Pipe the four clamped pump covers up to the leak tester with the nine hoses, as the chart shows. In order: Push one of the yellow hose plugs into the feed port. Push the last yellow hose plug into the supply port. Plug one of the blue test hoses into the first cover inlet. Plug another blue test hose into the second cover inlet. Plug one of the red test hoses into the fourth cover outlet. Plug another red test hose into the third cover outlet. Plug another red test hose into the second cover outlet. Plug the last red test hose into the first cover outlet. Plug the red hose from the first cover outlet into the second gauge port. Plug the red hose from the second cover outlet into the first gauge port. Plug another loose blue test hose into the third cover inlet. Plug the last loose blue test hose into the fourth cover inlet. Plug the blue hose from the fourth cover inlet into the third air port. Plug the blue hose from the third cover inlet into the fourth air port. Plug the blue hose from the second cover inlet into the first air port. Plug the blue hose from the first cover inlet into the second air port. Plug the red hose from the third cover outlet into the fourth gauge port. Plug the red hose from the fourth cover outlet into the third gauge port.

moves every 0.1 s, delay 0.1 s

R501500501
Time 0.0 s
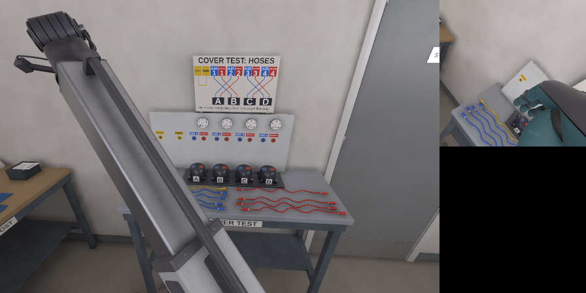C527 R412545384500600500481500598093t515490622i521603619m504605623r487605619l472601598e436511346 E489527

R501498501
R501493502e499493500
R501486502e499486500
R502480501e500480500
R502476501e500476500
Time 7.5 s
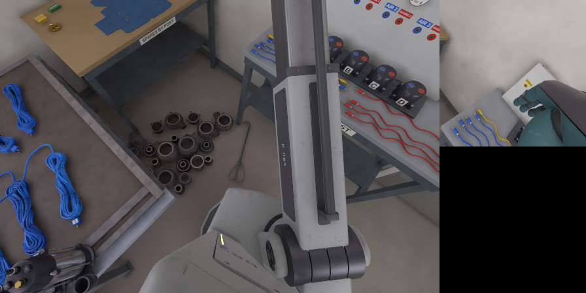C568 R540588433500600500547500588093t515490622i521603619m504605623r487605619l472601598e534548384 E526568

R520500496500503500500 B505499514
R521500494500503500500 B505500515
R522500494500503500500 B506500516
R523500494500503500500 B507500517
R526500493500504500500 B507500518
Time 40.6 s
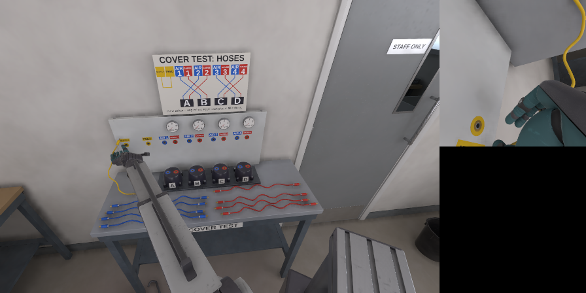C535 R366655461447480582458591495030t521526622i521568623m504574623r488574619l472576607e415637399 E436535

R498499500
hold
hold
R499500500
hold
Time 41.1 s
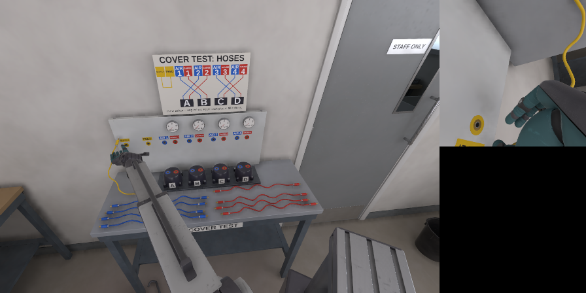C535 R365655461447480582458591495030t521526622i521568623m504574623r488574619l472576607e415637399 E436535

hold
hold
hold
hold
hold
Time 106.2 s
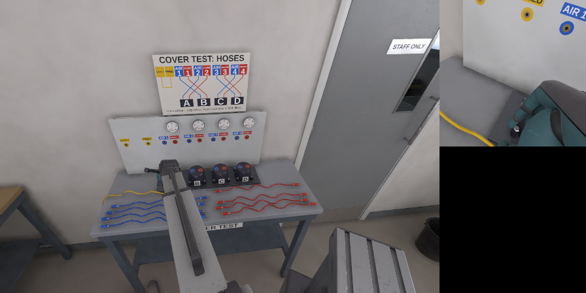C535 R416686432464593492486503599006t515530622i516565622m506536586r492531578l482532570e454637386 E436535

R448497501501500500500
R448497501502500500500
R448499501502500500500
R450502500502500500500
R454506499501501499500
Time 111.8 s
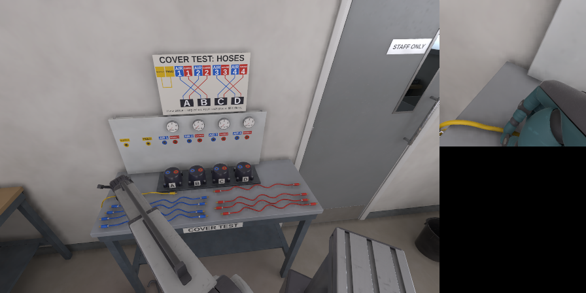C535 R363708430466594495488501599000t516540621i520549617m506537586r492531578l482532570e403657387 E436535

hold
hold
hold
R499496500t500499499i500498500
R498491500t499489501i496516506
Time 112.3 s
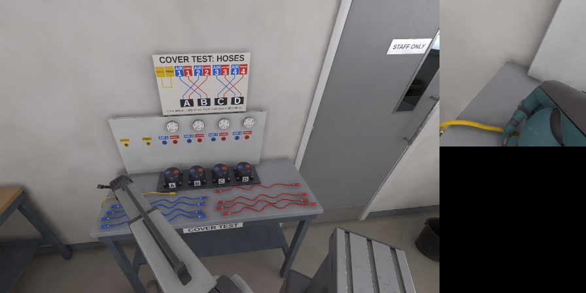C535 R363708430466594495488501599000t516540621i520549617m506537586r492531578l482532570e403657387 E436535

R497488500501499500500i496516506
R495486499i496515504
R490483499500498500500t500497500
R485479498500497500500
R481476497500496500500
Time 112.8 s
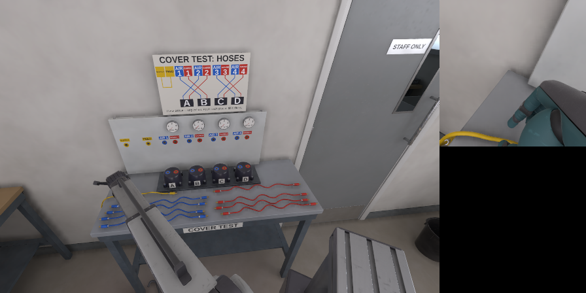C535 R360700430466594495485500599006t515530622i515565623m506536586r492531578l482532570e402651387 E436535

R478474496500495500500
R480478497500496500500
R485484498500497500500
R492492499
hold
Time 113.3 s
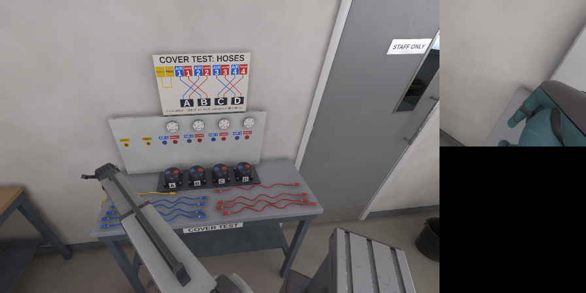C535 R351690428467594493479500598006t515530622i515566623m506536586r492531578l482532570e395641387 E436535

hold
R500500500
R499501500
R496509499
R493518499
R492521499
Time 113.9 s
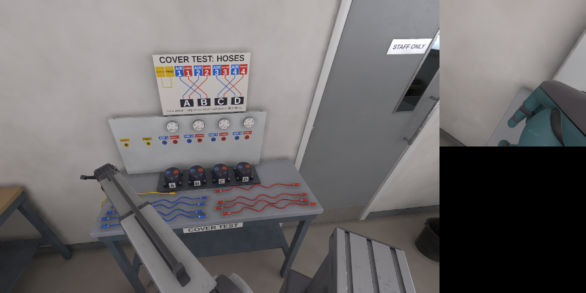C535 R350692428467594493479500598006t515530622i515566623m506536586r492531578l482532570e393642387 E436535

R493520499
R496512499
hold
hold
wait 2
R499501499500496499500
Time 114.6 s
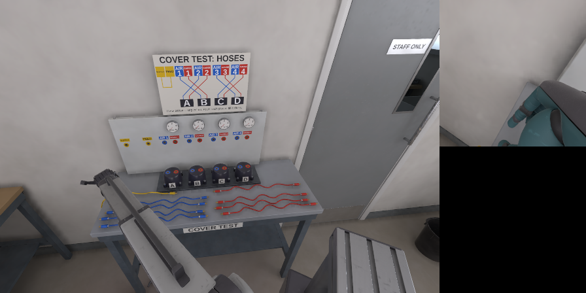C535 R347698427467594493479500598006t515530622i515566623m506536586r492531578l482532570e391648387 E436535

R498503496500492497500
R497503495500490496500
R497503495501489497500
R498503495501489497500
R498504494501490497500
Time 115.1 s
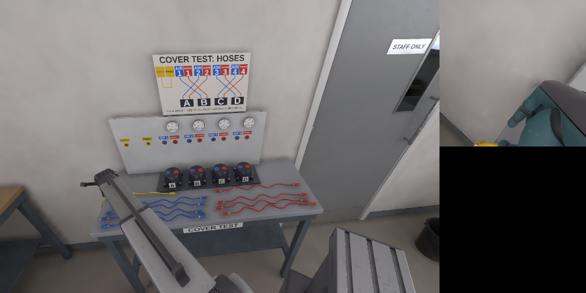C535 R347699425472595490466500594006t515530622i515566623m506536586r492531578l482532570e391649388 E436535

R498503495501490498500
R498503495501491498500
hold
R499501499500498500500
hold
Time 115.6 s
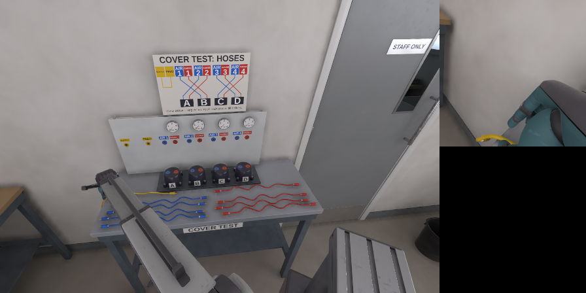C535 R346701423478597488452500588006t515530622i515566623m506536586r492531578l482532570e391649389 E436535

hold
R498500500500500497500
R496501499501500493500
R494502499501500492500
R495502498502501492500
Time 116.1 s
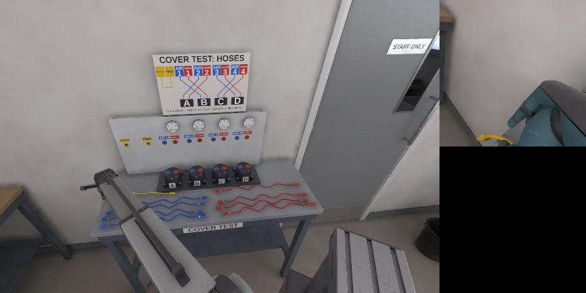C535 R346701422480597487451501587006t515530622i515566623m506536586r492531578l482532570e389649389 E436535

R495502498502501492500
R495501498502501492500
R495501499502501492500
R494501499502501492500
R495502499502501492500
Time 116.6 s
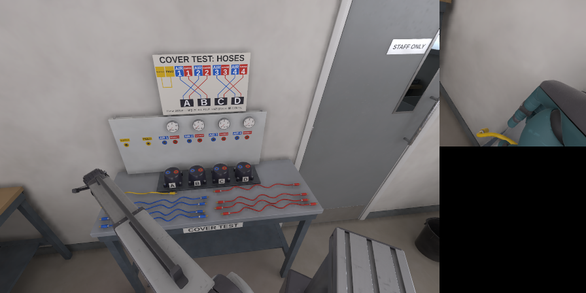C535 R344702422494599491453505588006t515530622i515566623m506536586r492531578l482532570e381647387 E436535

R495502499503501493500
R495502498503502493500
R495502498503502493500
R496501499503502493500
R496502499504502492500
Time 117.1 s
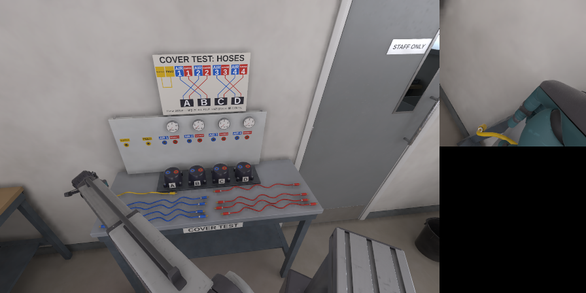C535 R342703421509600496456507590006t515530622i515566623m506536586r492531578l482532570e372648384 E436535

R495502498504502493500
R495502498504502493500
R496502499504502493500
R495502499504502493500
R496502498504502494500
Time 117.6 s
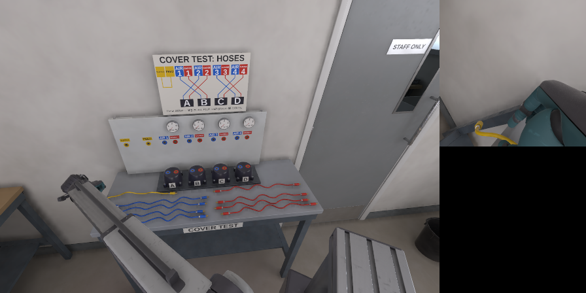C535 R340704420522598503461506592006t515530622i515566623m506536586r492531578l482532570e363649380 E436535

R496502498504502494500
R496502498505503494500
R495502498505503494500
R496502499505502494500
R497502499504502495500
